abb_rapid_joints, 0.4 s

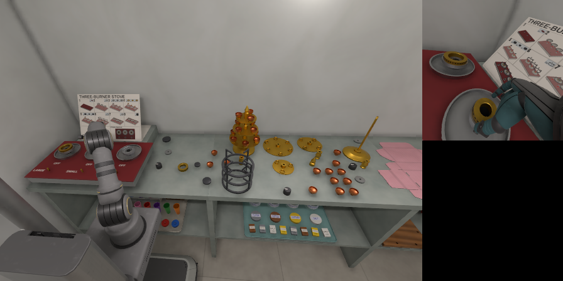R joints -20 33 19 83 10 27 1, 501 373 989, -16 30 -94, 87 50 1, 40, tips 13 4 105, 12 75 106, 5 37 55. Torso joints 533. Base. Camera -304 -417 1678, 78 9 -61, 8 -100 -4
MoveAbsJ [-19.5,32.6,18.8,83.3,10.1,26.7,1.5], vmax, fine, tool0;
g_MoveTo 40.0;
Set_thumb [13.2,3.6,104.7];
Set_index [12.1,75.2,105.5];
Set_middle [5.4,37.2,55.3];
Set_torso [533.0];
Set_base [0.0,0.0,0.0];

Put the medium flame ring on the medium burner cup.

MoveAbsJ [-6.8,21.9,23.6,95.2,16.4,27.5,-7.9], vmax, fine, tool0;
g_MoveTo 42.2;
Set_thumb [13.2,2.2,104.6];
Set_index [12.2,76.1,105.5];
Set_middle [5.4,36.6,62.1];
Set_base [0.0,-0.1,0.0];
